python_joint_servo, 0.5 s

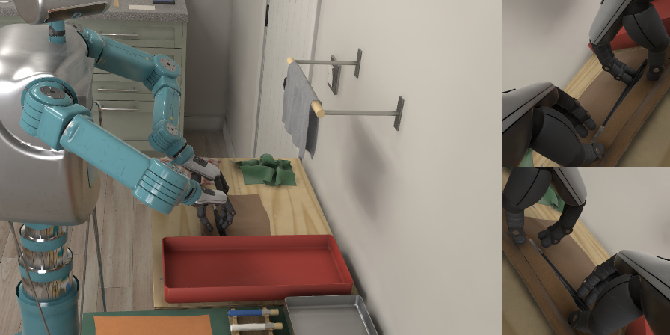R joints 79 38 -115 118 5 -60 96, 458 -95 21, 19 7 -98, 93 32 20, 20, tips 15 29 124, 21 64 125, 4 65 126. L joints 72 25 -105 113 8 -71 92, 454 20 27, 20 -6 -98, -93 29 -21, 20, tips 15 -29 124, 21 -64 125, 4 -64 125. Torso joints 321. Base. Camera 262 -1662 1019, 15 87 -46, 99 -14 8
right.servo_j([1.386, 0.662, -2.000, 2.053, 0.089, -1.056, 1.674])
right.gripper.move(0.020)
right.move_thumb(0.015, 0.029, 0.124)
right.move_index(0.021, 0.064, 0.125)
right.move_middle(0.004, 0.065, 0.126)
left.servo_j([1.264, 0.442, -1.838, 1.965, 0.144, -1.244, 1.601])
left.gripper.move(0.020)
left.move_thumb(0.015, -0.029, 0.124)
left.move_index(0.021, -0.064, 0.125)
left.move_middle(0.004, -0.064, 0.125)
torso.move(0.321)
base.move(0.000, 0.000, 0.000)

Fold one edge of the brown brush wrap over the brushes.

right.servo_j([1.415, 0.676, -1.985, 2.092, 0.128, -1.075, 1.652])
right.gripper.move(0.021)
right.move_thumb(0.016, 0.029, 0.124)
right.move_index(0.021, 0.065, 0.125)
left.servo_j([1.282, 0.450, -1.821, 1.994, 0.171, -1.262, 1.585])
left.move_thumb(0.015, -0.030, 0.124)
